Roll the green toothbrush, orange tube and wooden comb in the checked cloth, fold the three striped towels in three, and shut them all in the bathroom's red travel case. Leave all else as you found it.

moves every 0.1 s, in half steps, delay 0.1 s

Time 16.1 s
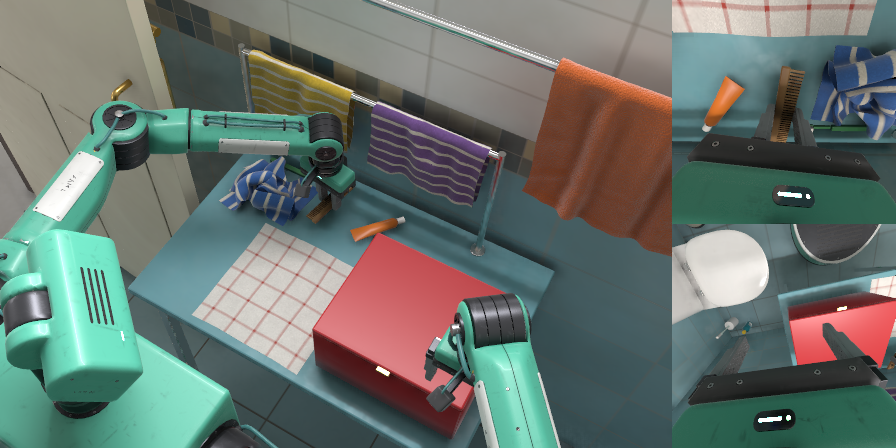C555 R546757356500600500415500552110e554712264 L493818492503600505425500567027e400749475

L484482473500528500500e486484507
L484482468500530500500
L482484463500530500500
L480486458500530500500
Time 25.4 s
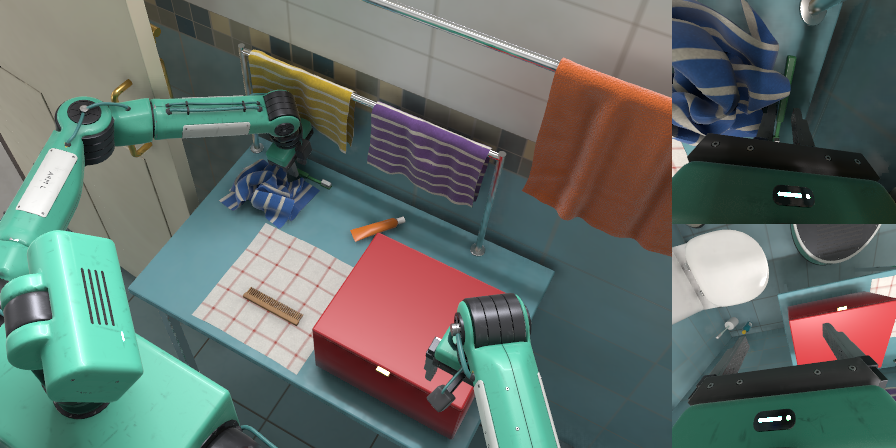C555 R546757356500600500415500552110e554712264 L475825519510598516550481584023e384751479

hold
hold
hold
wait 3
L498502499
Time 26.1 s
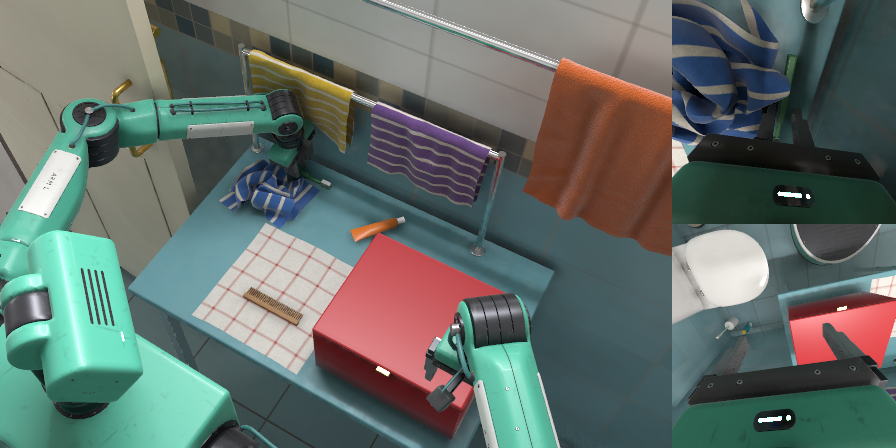C555 R546757356500600500415500552110e554712264 L475826520509599515550483585023e385752479

L498506499
L498506499
L498506499
L496506498
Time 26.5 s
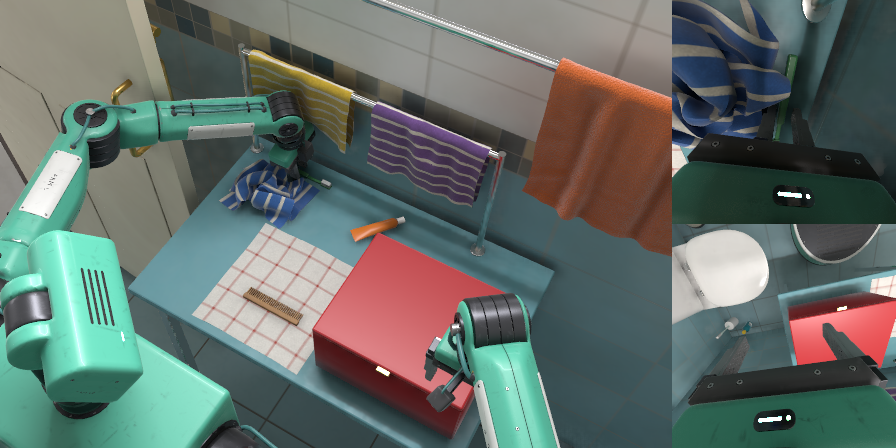C555 R546757356500600500415500552110e554712264 L475827520509599515550483585023e385752479

L496506498
L497506501
L498506499
L498498499
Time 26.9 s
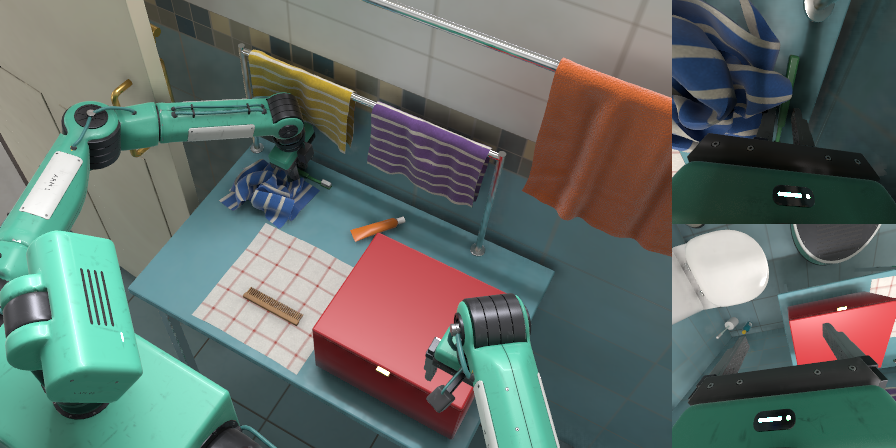C555 R546756356500600500415500552110e554712264 L475828520509599514550483585023e386753479

hold
hold
hold
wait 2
L498498499498500499495
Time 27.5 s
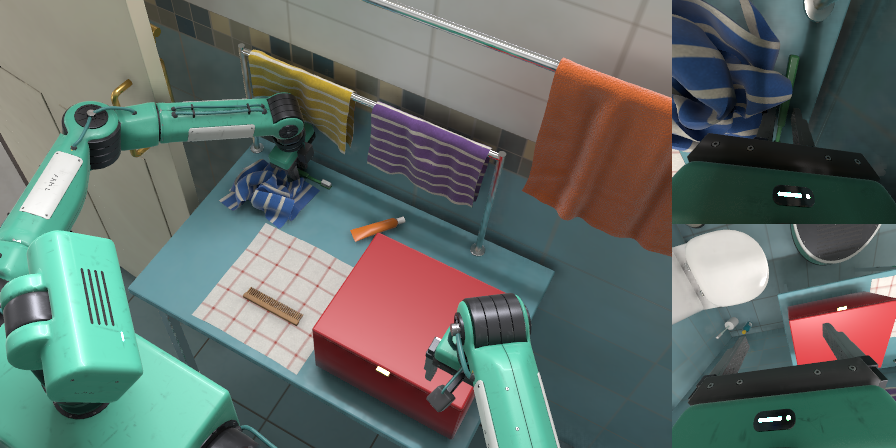C555 R546757356500600500415500552110e553712264 L475828520509599514550483585023e386753479

hold
L497498501500500500495
hold
L496498498500500500496
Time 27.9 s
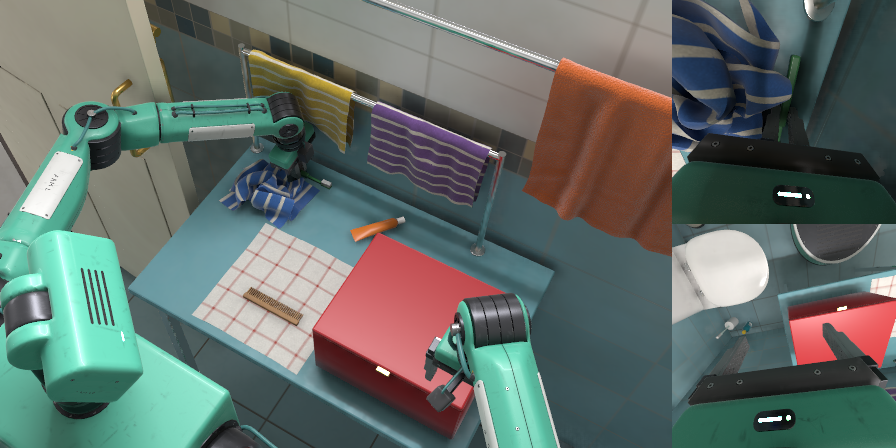C555 R546757356500600500415500552110e554712264 L475828520509599514550484585013e386753479

hold
L498500499
hold
L498500499500500500497
L498500499500500500497
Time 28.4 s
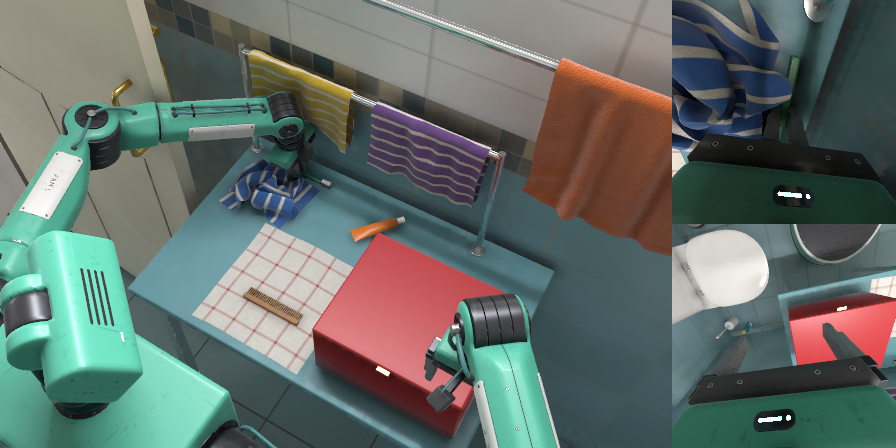C555 R546757356500600500415500552110e554712264 L475828520509599514551484585011e386753479

L498500499500500500497
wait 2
L503492499507500494500
L512484499516500490500
L525478489518500489497
L538478475518500489500
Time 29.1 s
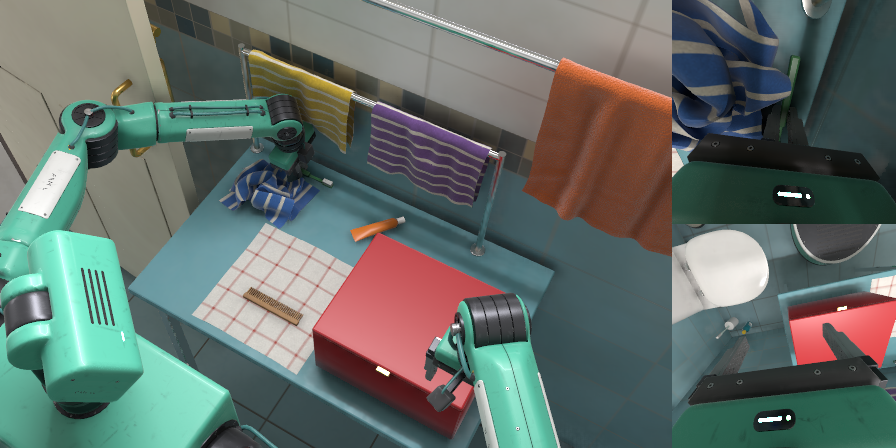C555 R546757356500600500415500552110e554712264 L476827520512597519550477584011e384752479

L554482463518500490500
L564486456513500491500e541492492
L563482454507500494500e551490490
L553476451503500497500e544486489
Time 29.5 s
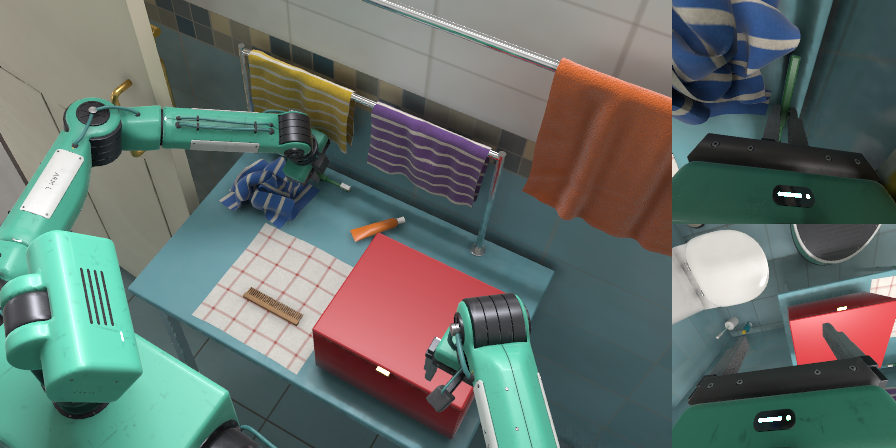C555 R546757356500600500415500552110e554712264 L488823512519593531548464580011e388750478

L537470442
L523464434
L505470434
L492476439497500501500
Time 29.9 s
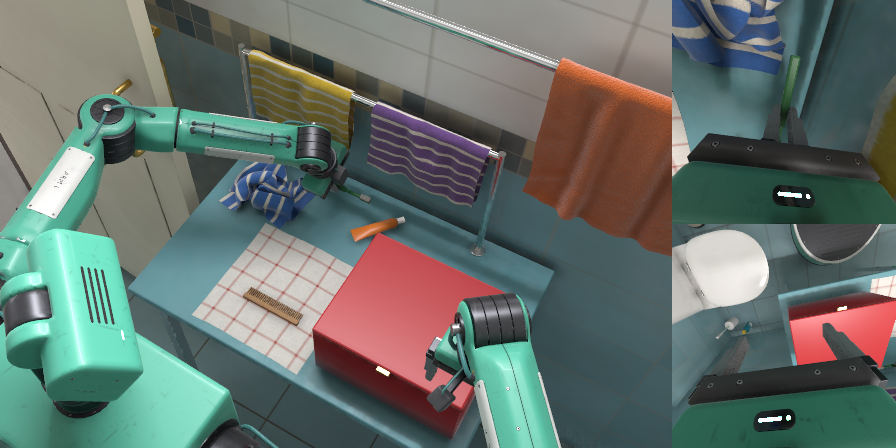C555 R546757356500600500415500552110e554711264 L497817500520592532547462580011e395746477

L479484440494500504500
L472486437491500505500
L465488432488500508500e490488502
L463488431487500509500e493486501
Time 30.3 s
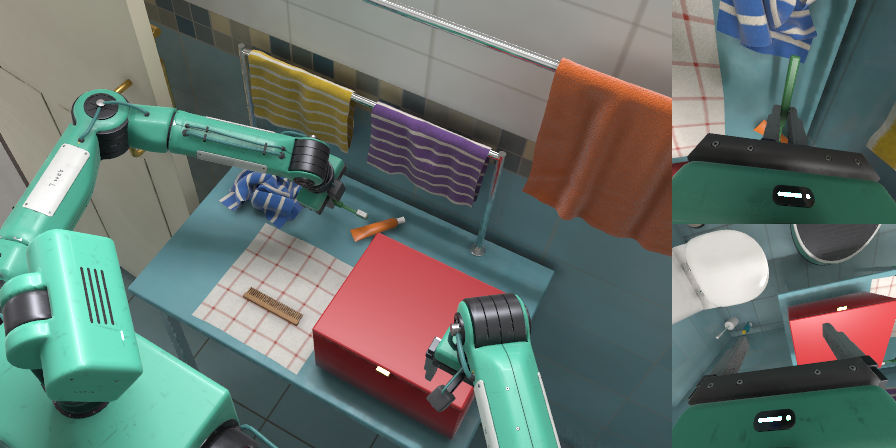C555 R546757356500600500415500552110e554711264 L494814487518594529548466581011e393744477

L461490430485500509500e490492502
L460492429485500509500e490496502
L457496430485500509500e490498502
L457498430485500509500
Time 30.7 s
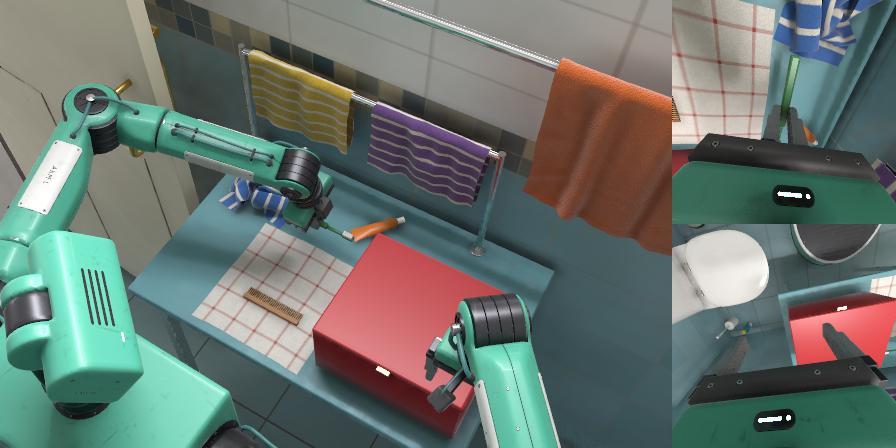C555 R546756356500600500415500552110e553712264 L486812471512597519550477584011e390741478

L457502430485500509500
L455508429487500509500
L456514427487500509500
L457518430486500507500e493510501
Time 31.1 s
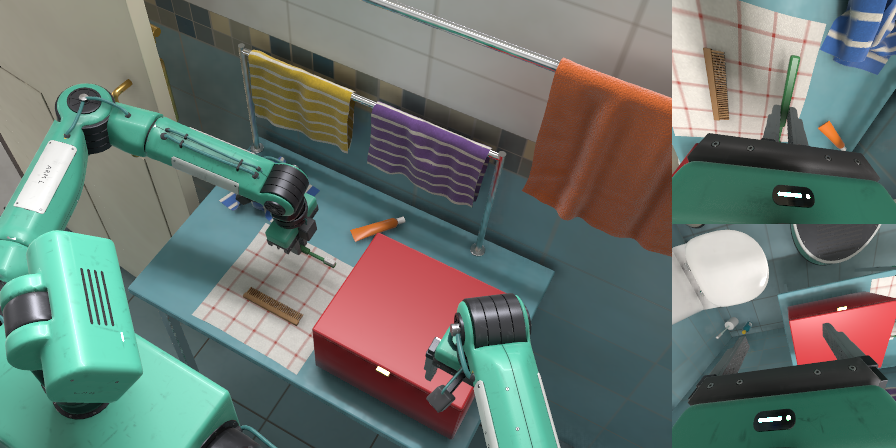C555 R546757356500600500415500552110e554712264 L477813456506599509551489586011e387742479

L461522436489500506500
L467526448491500505500
L475530462494500504500
L482536477
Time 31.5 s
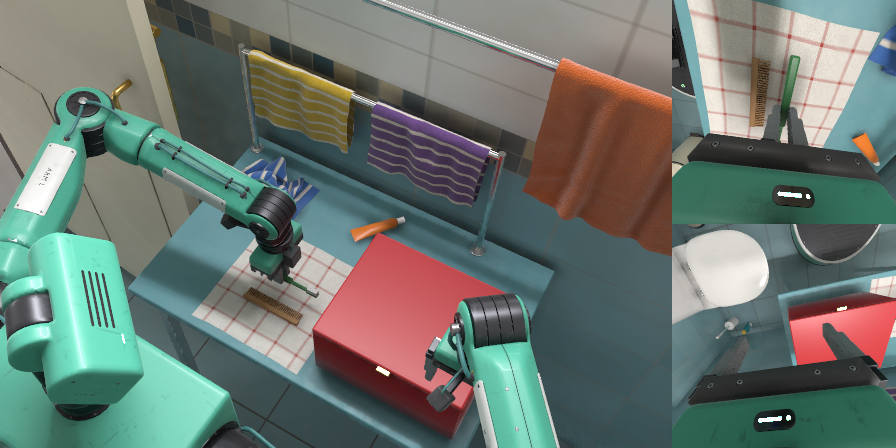C555 R546756356500600500415500552110e553712264 L469818443501600501551498586011e385745479

L491534487
L494528493
L497514497
hold
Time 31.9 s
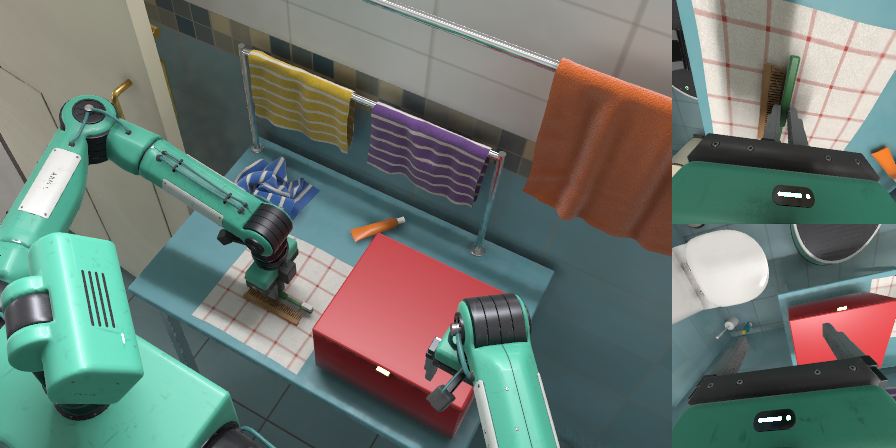C555 R546757356500600500415500552110e553712264 L467825439500600500551500586011e386750479

hold
hold
L496502498
L496506498
L498508499
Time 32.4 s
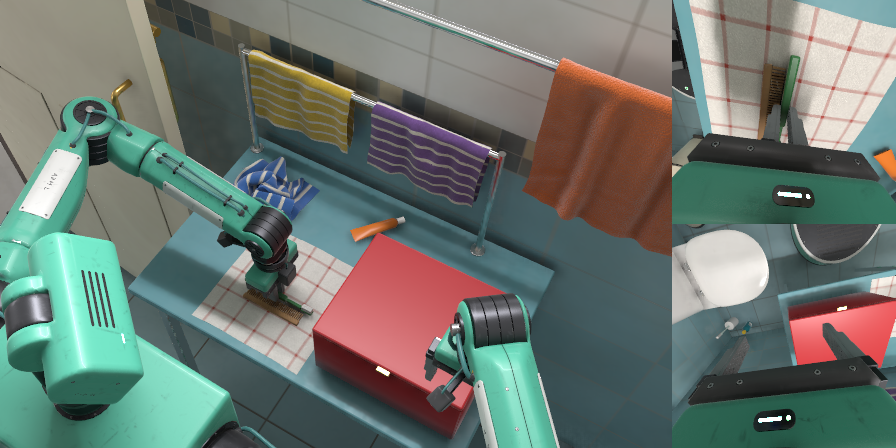C555 R546757356500600500415500552110e553712264 L467826439500600500551500586011e386750479

L498506499
L497506501
L497506501
L498498499
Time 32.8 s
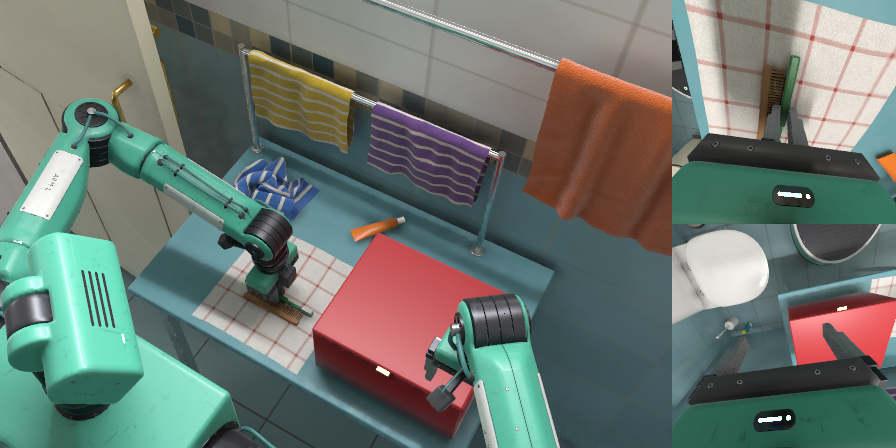C555 R546757356500600500415500552110e553712264 L467828439500600500551500586011e386751479

hold
hold
hold
hold
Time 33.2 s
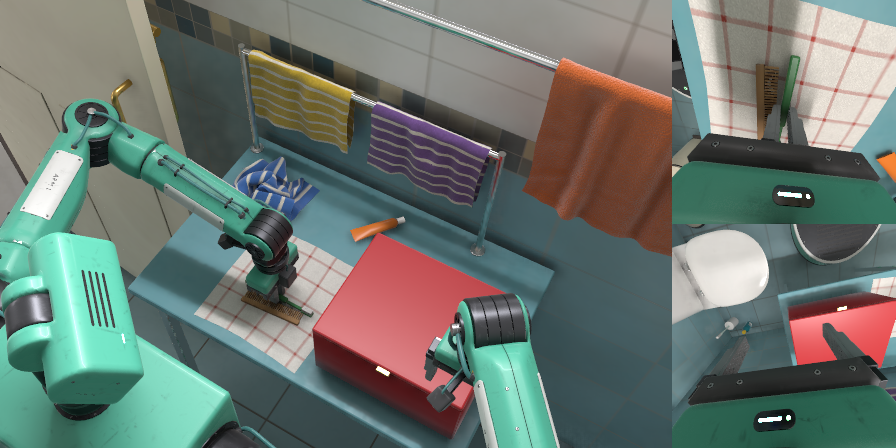C555 R546757356500600500415500552110e553712264 L467828439500600500551500586011e386752479

hold
L497498501500500500509
hold
L498496499
hold
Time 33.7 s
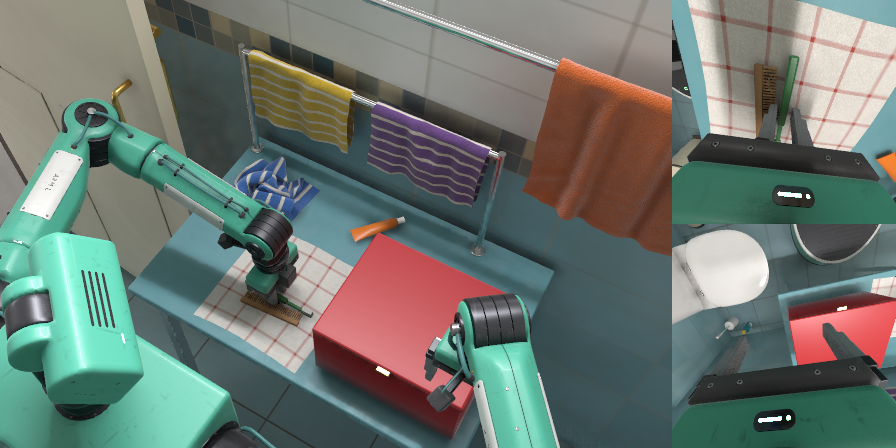C555 R546757356500600500415500552110e553712264 L467828439500600500551500586020e386751479

hold
hold
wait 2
L497478501
L497456501500498500503
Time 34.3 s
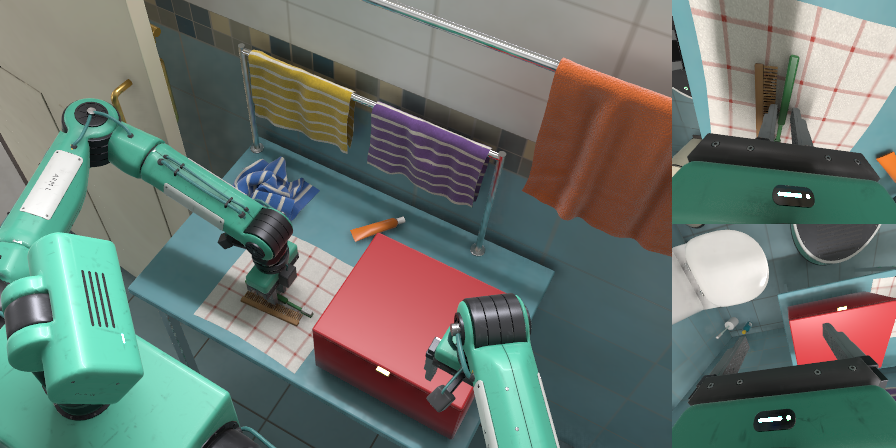C555 R546757356500600500415500552110e553712264 L467827439500600500551500586020e386751479

L499446502
L501450503500498500504
L508460510499494497500
L516470518498488495503
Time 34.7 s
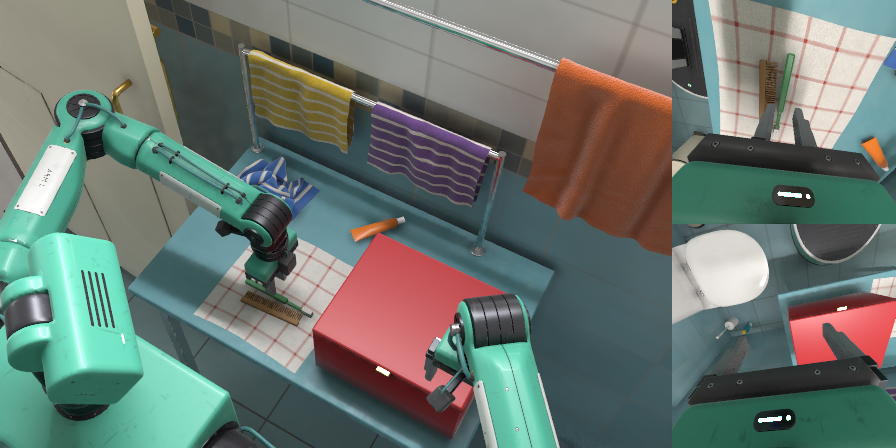C555 R546757356500600500415500552110e553712264 L468816440501600500549500587027e385746479

L523474526497482492500
L530476531495476491504
L536482536496470489500e497496501
L543484541497468488503e507496499
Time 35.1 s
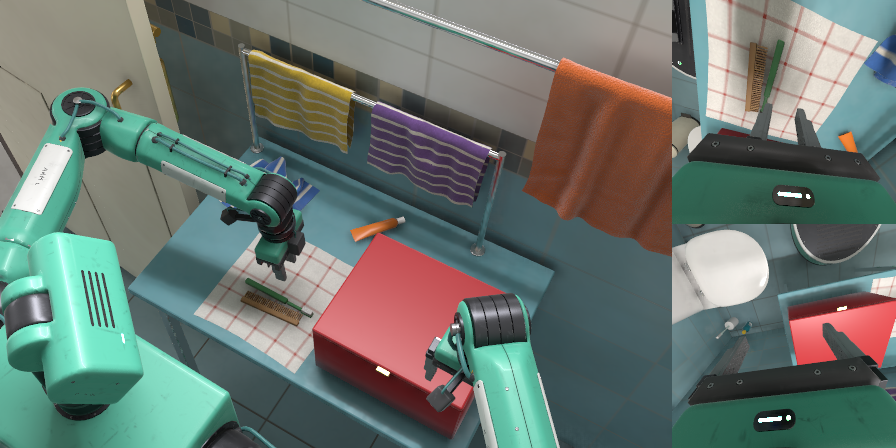C555 R546757356500600500415500552110e553712264 L474811446506600498535500594034e384745479

L546486543497468488500
L546490543497468488504
L546492545499468488500
L548492544501470487500
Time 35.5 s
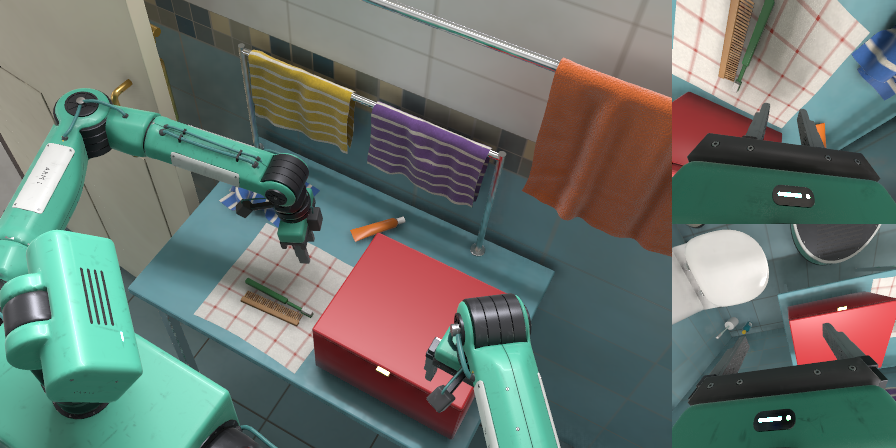C555 R546757356500600500415500552110e554712264 L484809455516599498512500599041e385745479

L547498541500474489500
L548502539501476492503e531506494
L550506540501476492500e535504491
L552510541501476492500
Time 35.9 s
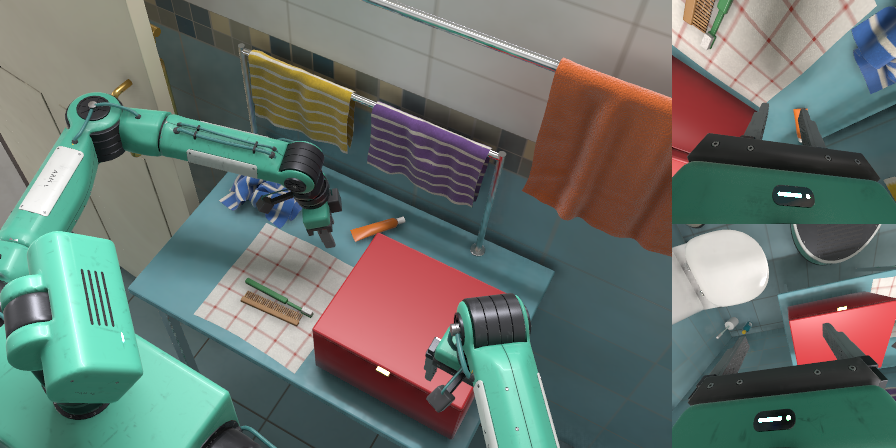C555 R546757356500600500415500552110e553712264 L495809465522597502492500600044e390747478

L555516543501476492500
L556522541503478493503
L553522537503480493500
L547520532503484493500
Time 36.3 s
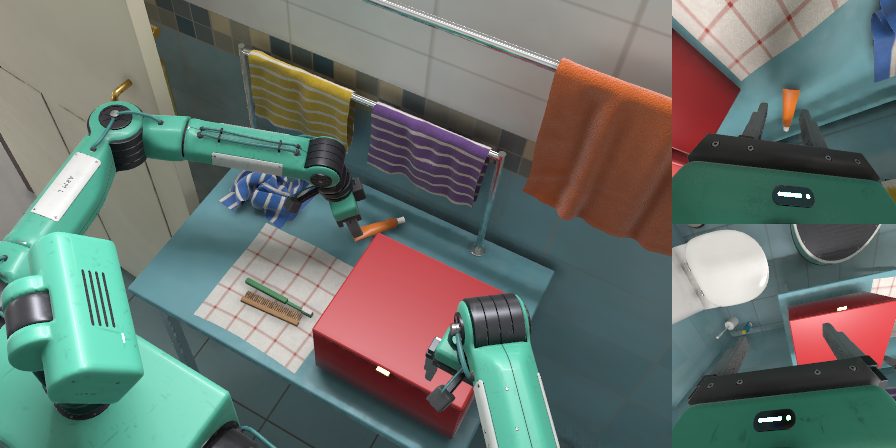C555 R546757356500600500415500552110e553712264 L508813474527596507475500597047e399750475

L537516525502488495500
L525512518502492496500e527508488
L512504508501496498500e514498493
hold
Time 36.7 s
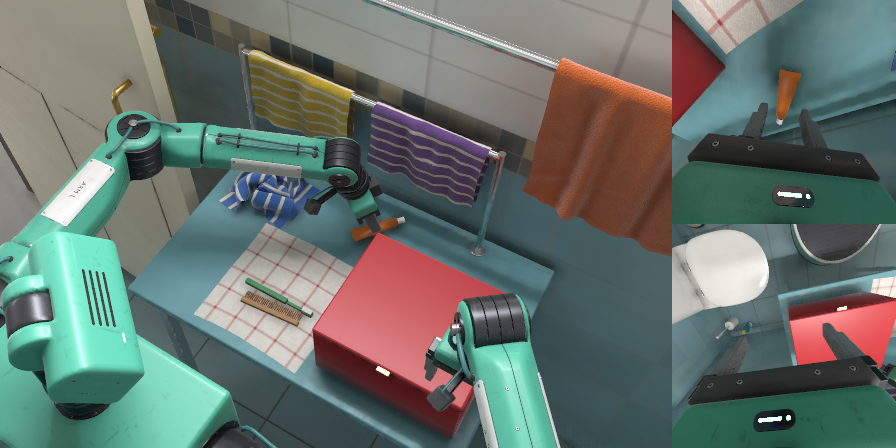C555 R546757356500600500415500552110e553712264 L515817479529595510467500594047e407753473

hold
hold
L502508501
L505518502
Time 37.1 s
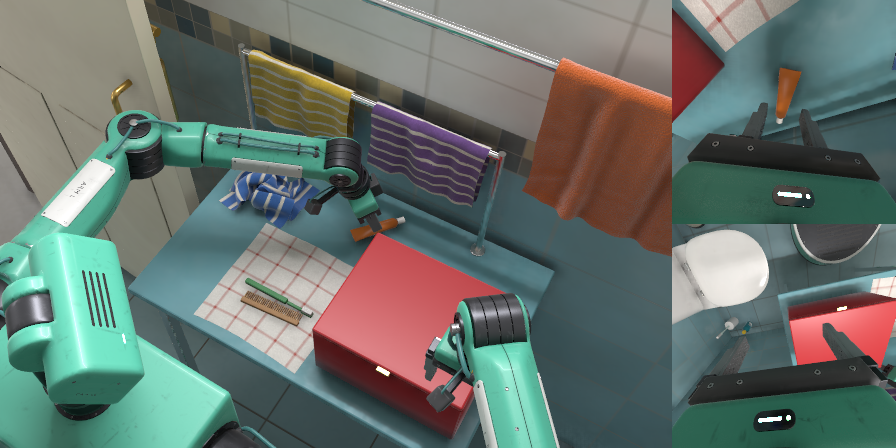C555 R546757356500600500415500552110e553712264 L516817479529595511466500594047e407752472

L508528501
L511534505501500498497
L511532505
L509528504
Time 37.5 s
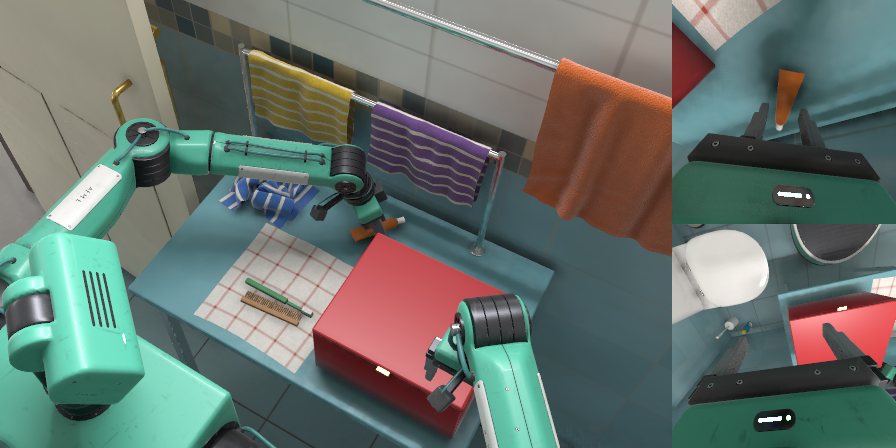C555 R546757356500600500415500552110e553712264 L518823480529595511466500594044e410756471

L506520501
L504514502
L500506500
hold
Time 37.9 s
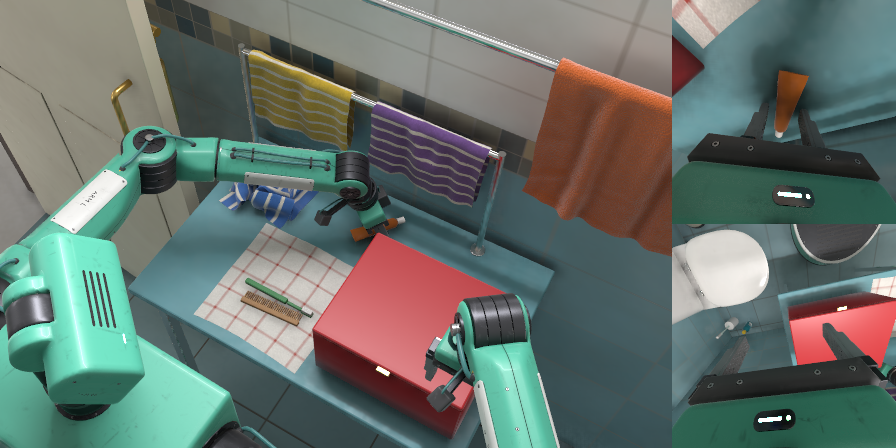C555 R546757356500600500415500552110e553712264 L520828481529595511466500594044e412760469

hold
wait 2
L498498499500500500497
hold
L498498499500500500497
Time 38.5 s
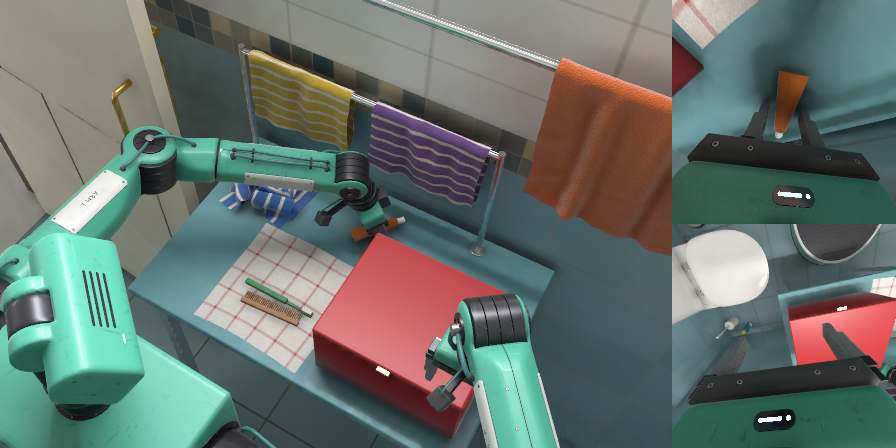C555 R546757356500600500415500552110e553712264 L520828481529595511466500594042e412760469

hold
L496498498500500500497
hold
L497498501500500500497
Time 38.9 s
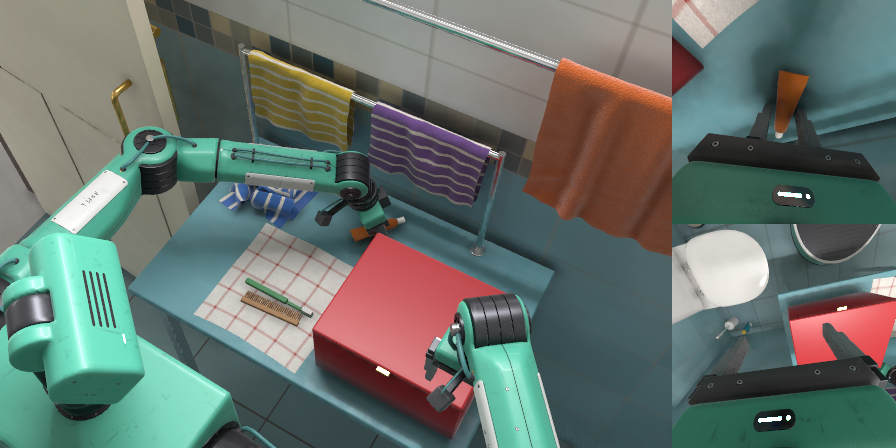C555 R546757356500600500415500552110e553712264 L520828481529595511466500594036e412760469

hold
L498498499500500500497
hold
L496496498500500500497
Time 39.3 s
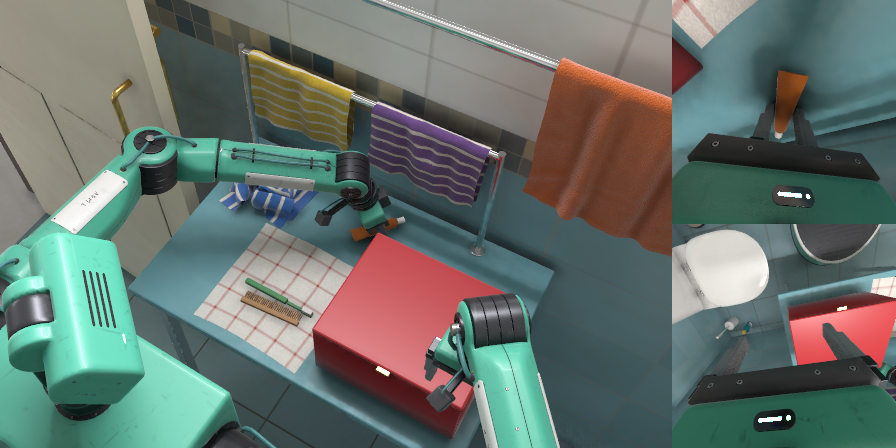C555 R546757356500600500415500552110e553712264 L520828481529595511466500594030e412760469

hold
L498498499501500498497
hold
L498498499500500500497
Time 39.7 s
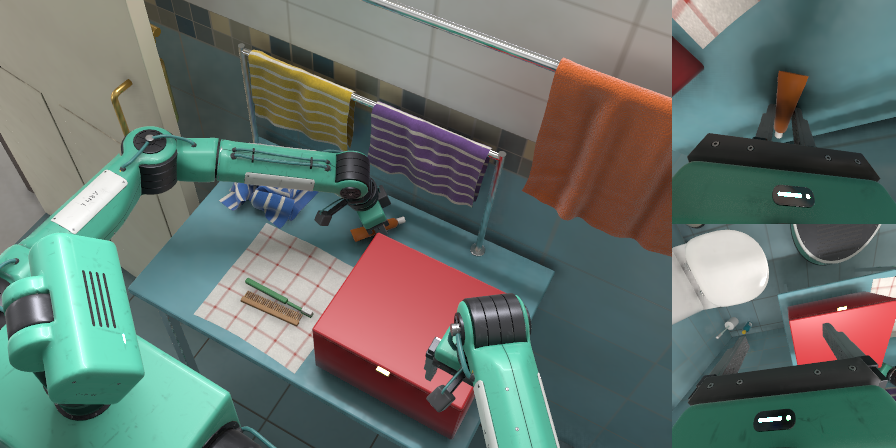C555 R546757356500600500415500552110e553712264 L520828481529595511466500594025e412760469

hold
hold
L498498499500500500497
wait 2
L490478498498504499500
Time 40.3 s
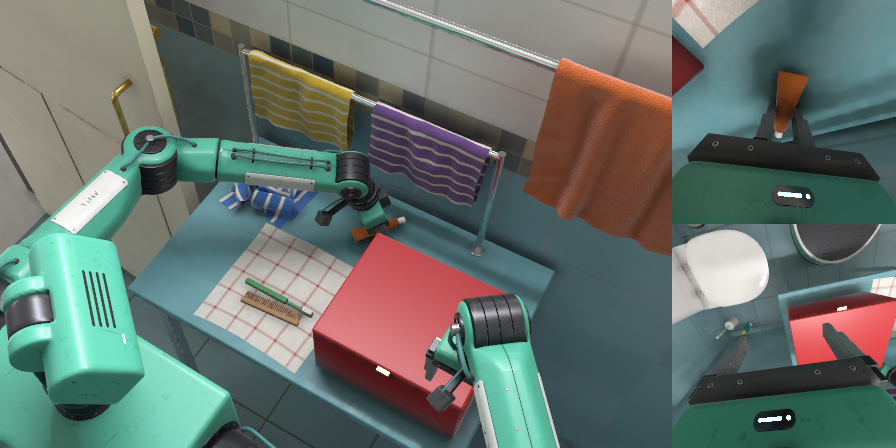C555 R546757356500600500415500552110e553712264 L520828481529595511466500594024e412760469

L482458496498510499500
L472444494500516500500e471472515
L462444487500522500500e463468518
L451454478500526500500e451476522
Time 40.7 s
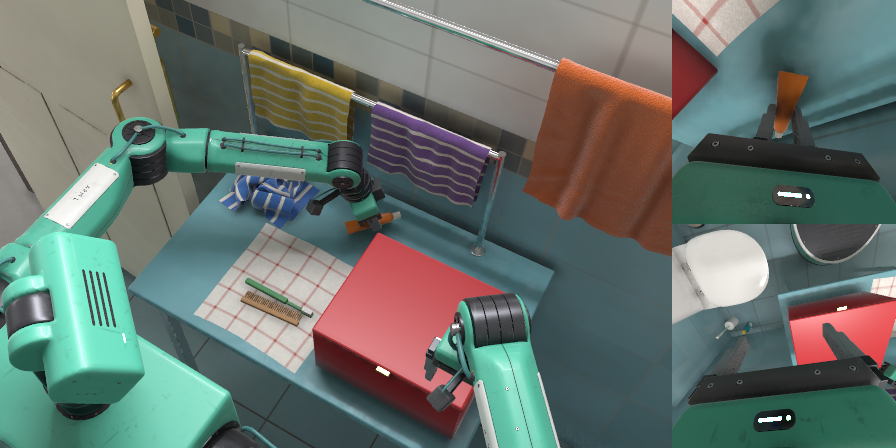C555 R546757356500600500415500552110e553712264 L516819480530595508475500597024e408756472

L444468468498528499500e449486521
L437474460498530499500
L429476453500532500500
L425482447500534500500
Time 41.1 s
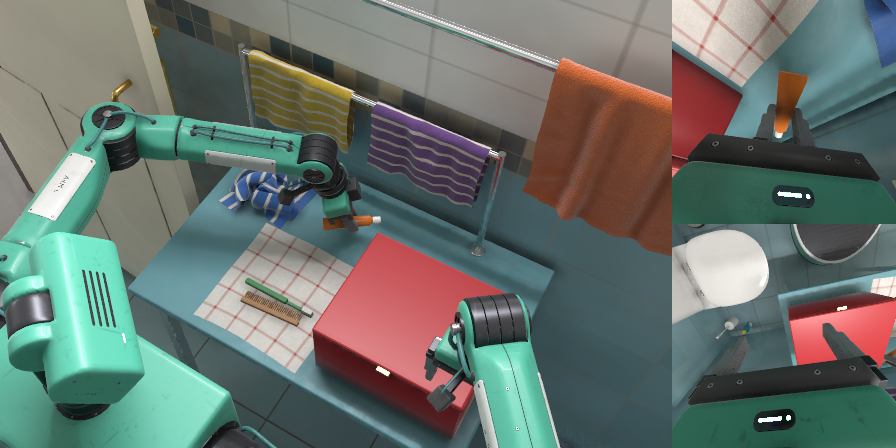C555 R546757356500600500415500552110e553712264 L503812472531595501497500600024e396752477

L429484444500532500500
L432490441499530502500e448496509
L435496440499530502500e453492507
L436502438498530499500
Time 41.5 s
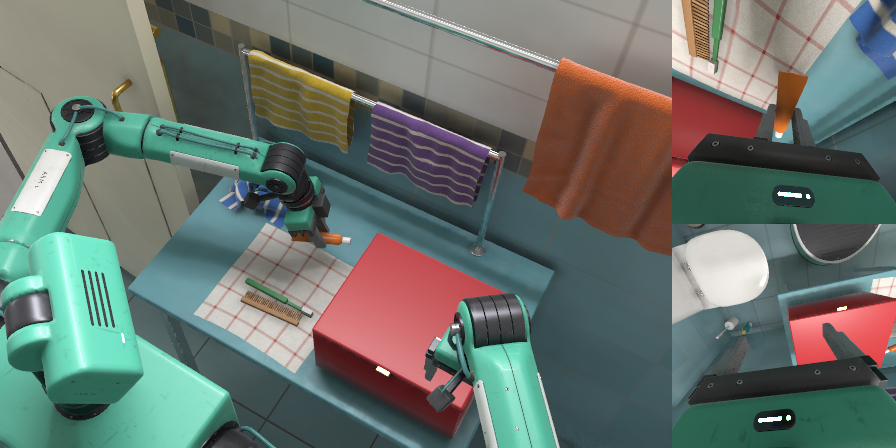C555 R546757356500600500415500552110e553712264 L489810460531595494520500598024e382751480

L436506434498530499500
L435510431499528502500
L436514432499528502500
L446520440498522499500e474508499
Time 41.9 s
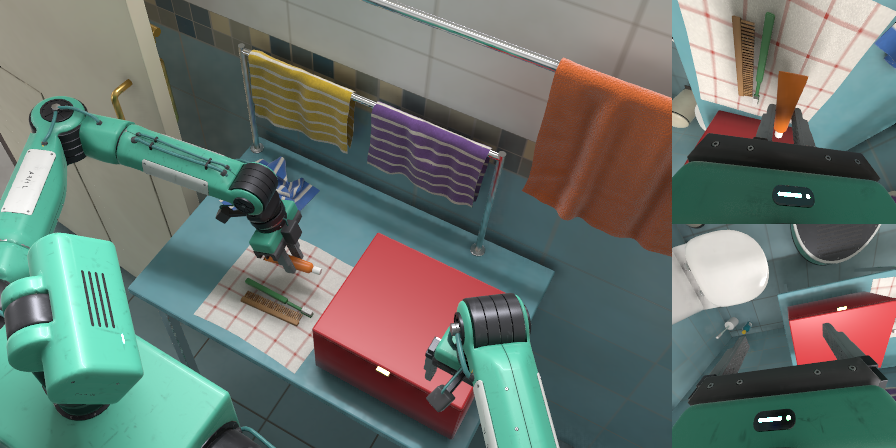C555 R546757356500600500415500552110e553712264 L475812446528595488541500591024e372751480

L456526447498516499500
L469532462500510500500
L479536473
L489534486
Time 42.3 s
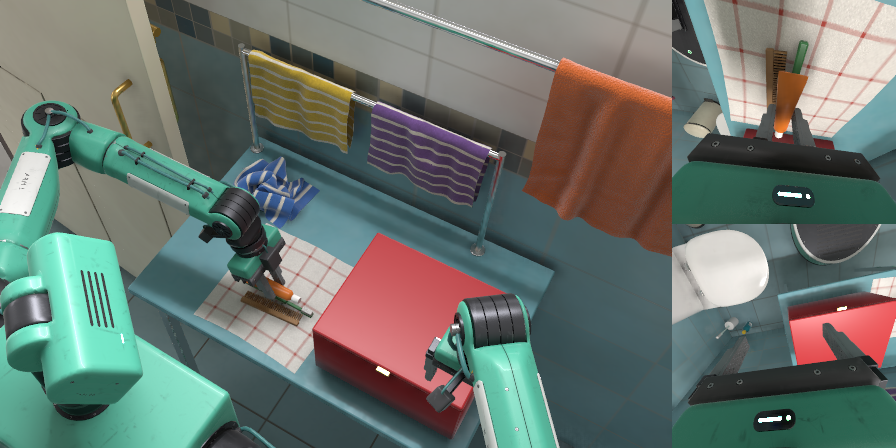C555 R546757356500600500415500552110e553712264 L467818436527595485550499586024e367754480

L493530492
L495516496
hold
hold
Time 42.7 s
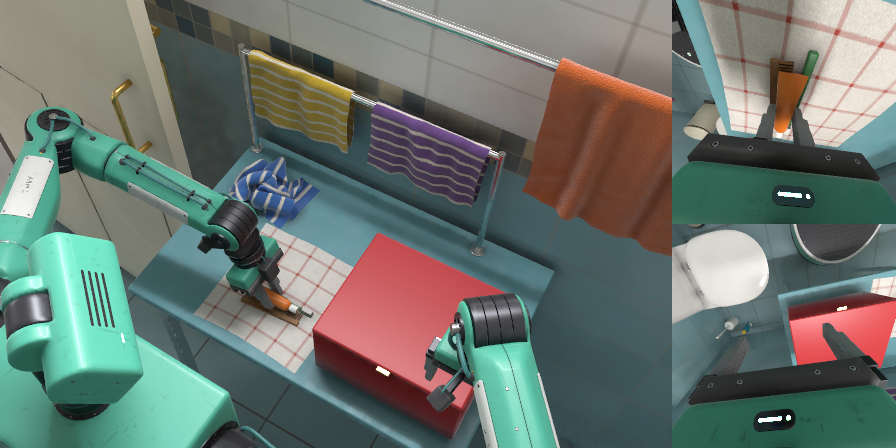C555 R546757356500600500415500552110e553712264 L466824434527595484550500586024e367758480

hold
L498500499
L498504499
L498506499
L498506499
L498506499
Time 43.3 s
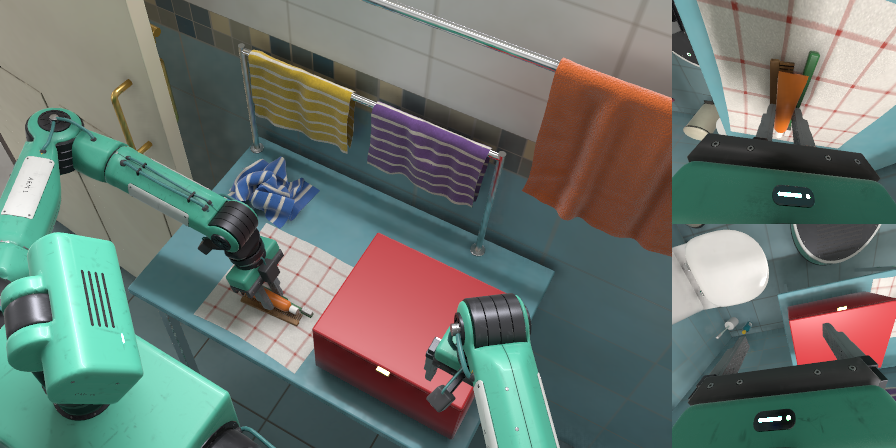C555 R546757356500600500415500552110e553712264 L466825434527595484550500586024e367758480

L498508499
L498508499
L497508501
L498498499
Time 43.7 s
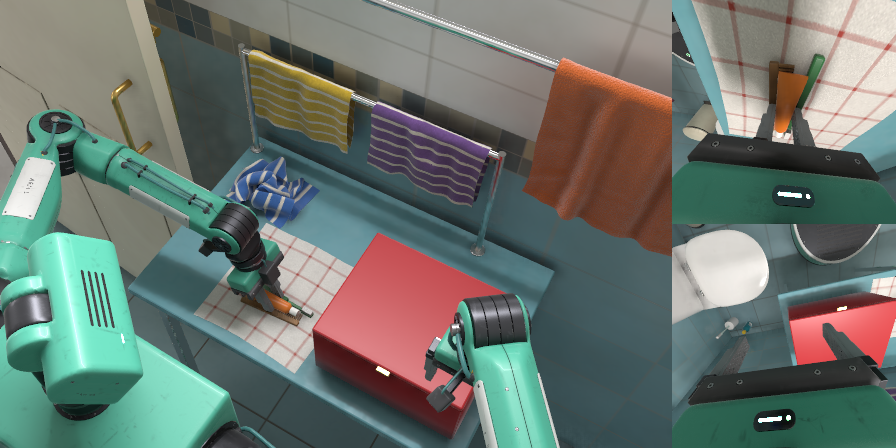C555 R546757356500600500415500552110e553712264 L466826434527595484550500586024e368759480

hold
hold
hold
hold
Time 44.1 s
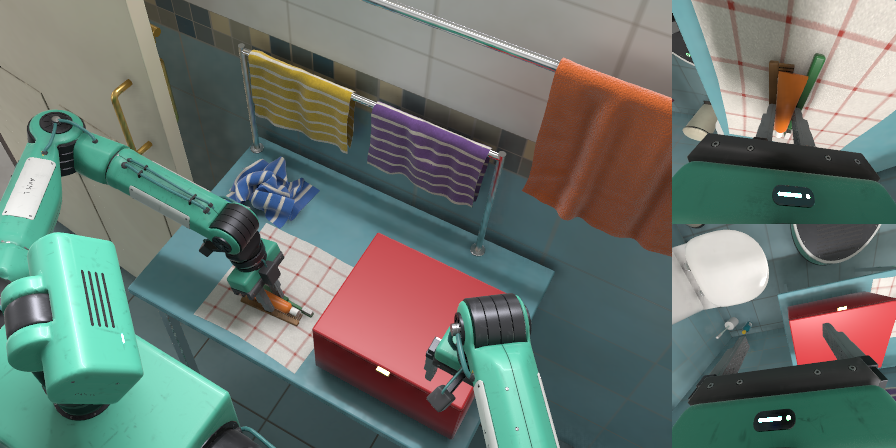C555 R546757356500600500415500552110e553712264 L466826434527595484550500586024e368759480

hold
L497500501500500500509
L497498501
hold
hold
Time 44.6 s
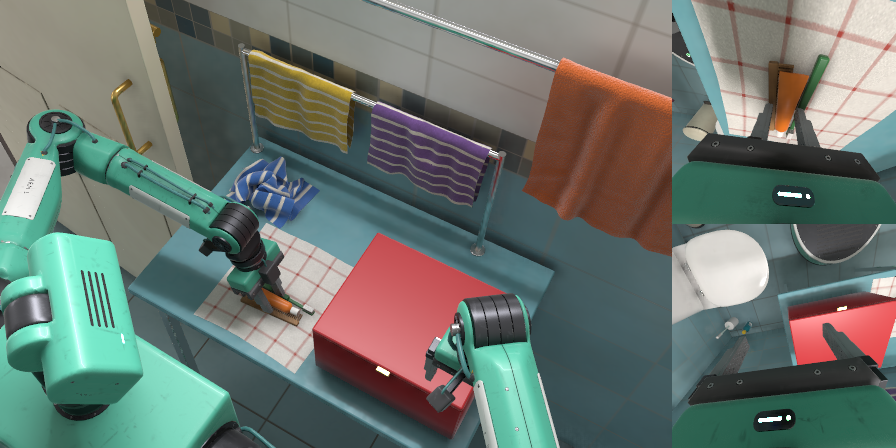C555 R546757356500600500415500552110e553712264 L466826434527595484550500586033e368759480

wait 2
L493474501
L488452503
L480444506501502503500
L466448507502502505500
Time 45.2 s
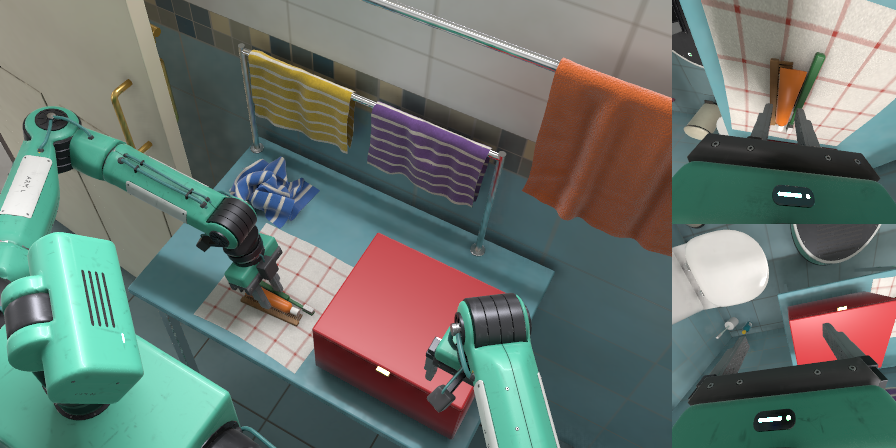C555 R546757356500600500415500552110e553712264 L465821435527595484550500586033e366757480

L445456506507500510500
L423466500510500516500
L408476494512500523500e470460499
L404484490513500525500e473464497
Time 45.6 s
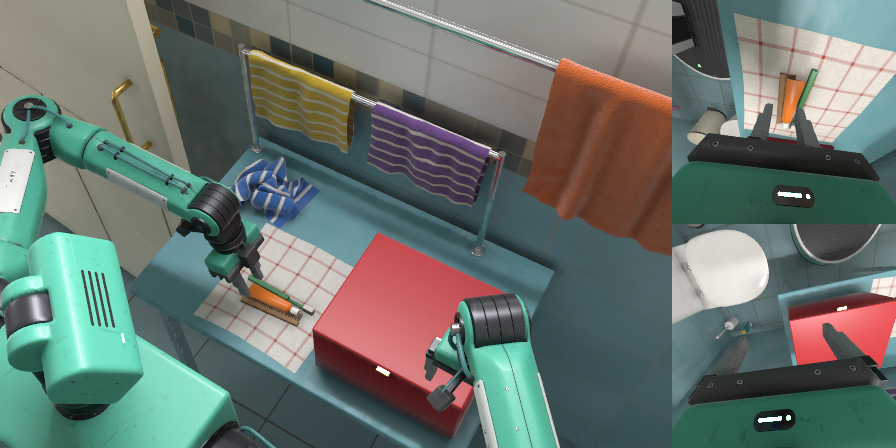C555 R546757356500600500415500552110e553712264 L454812436520597489551500586033e359750480

L415494490513500524500e481472498
L428502489511500518500
L448506490507500514500
L463510490504500511500
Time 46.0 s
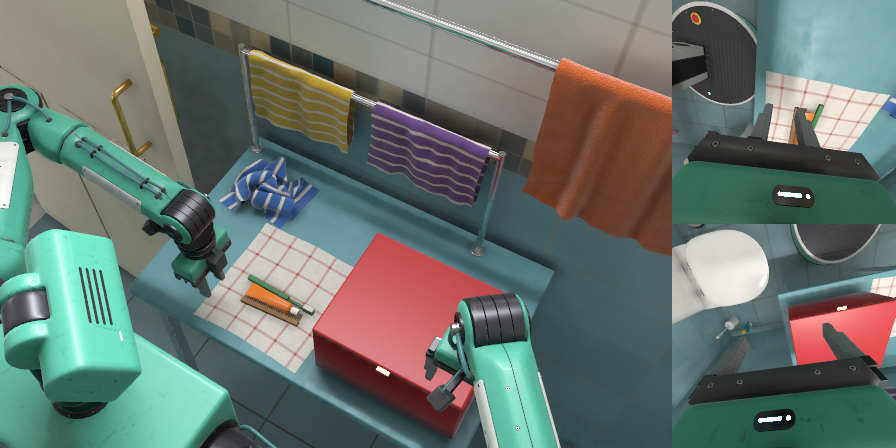C555 R546756356500600500415500552110e554711264 L436810434504600498551500586033e354743480

L480504495
hold
hold
hold
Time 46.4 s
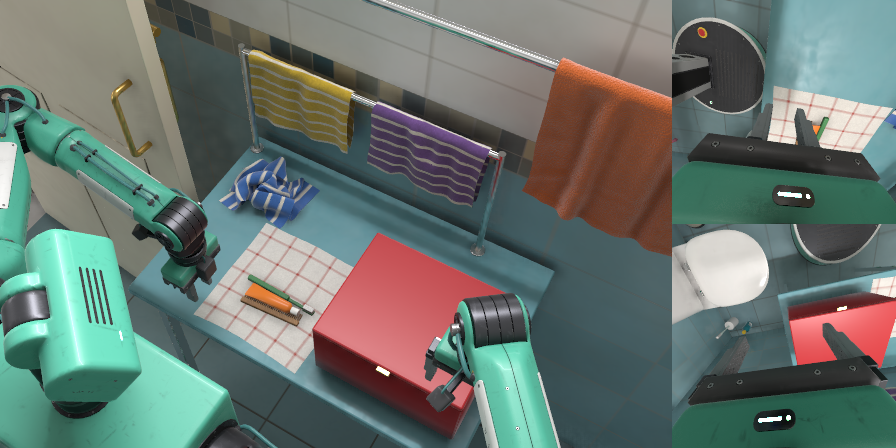C555 R546757356500600500415500552110e554711264 L431811433500600500551501586033e353743479

hold
R498500499500502500500
R497502497501506503500
R497504497503512503500
R499508497505516504500
R496512498506520507500
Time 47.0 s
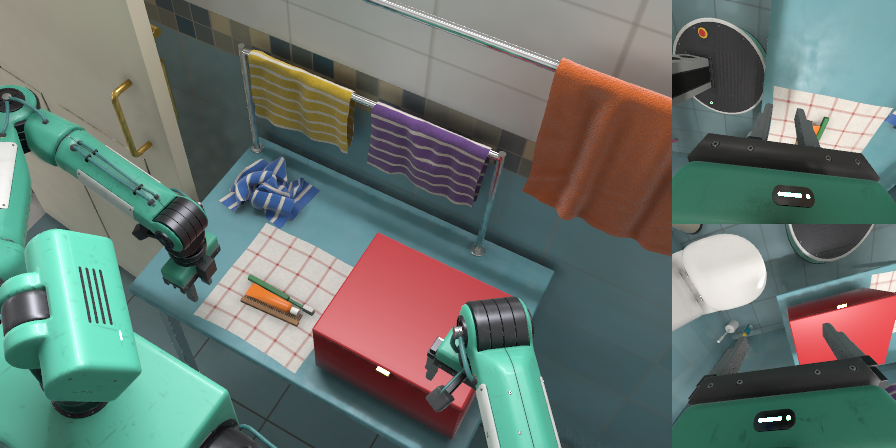C555 R546758356498600501418498558110e554713263 L432811433500600500551501586033e353743479

R496514500507524510500
R495516502506528511500
R491520505505530513500e514554498
R487522509506532516500e516562503
